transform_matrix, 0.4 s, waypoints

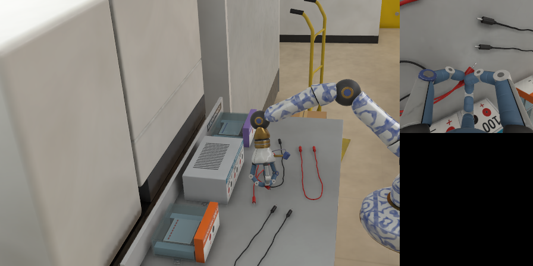R 576 71 51, -14 38 -91, 63 74 21, 4, tips 0 -12 133, 4 2 126, -6 10 133. Base. Camera 313 1602 1109, 28 -84 -47, -96 -28 -7
matrix: -0.760 0.634 -0.143 0.576 0.549 0.745 0.380 0.071 0.347 0.210 -0.914 0.051; gripper: 0.004; thumb: 0.000 -0.012 0.133; index: 0.004 0.002 0.126; middle: -0.006 0.010 0.133
base: 0.000 0.000 0.000

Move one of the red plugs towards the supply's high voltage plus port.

matrix: -0.759 0.634 -0.147 0.557 0.546 0.744 0.384 0.071 0.353 0.211 -0.911 0.050; gripper: 0.000; thumb: 0.000 -0.007 0.130; index: 0.005 0.003 0.127; middle: -0.003 0.003 0.129
